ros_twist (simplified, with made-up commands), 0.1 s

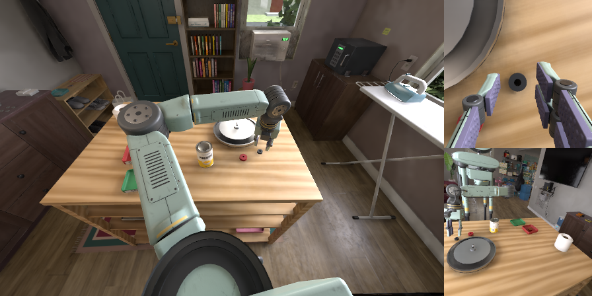R 660 -278 54, 23 -13 -96, -48 -88 0, 39. Base. Camera 235 -15 520, 67 -13 -73, -19 -98 0

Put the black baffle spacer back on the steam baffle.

twist: {linear: {x: -0.001, y: 0.000, z: -0.017}, angular: {x: 0.00, y: 0.00, z: 0.00}}
gripper: {position: 0.039}
cmd_vel: {linear: {x: 0.000, y: 0.000}, angular: {z: 0.00}}
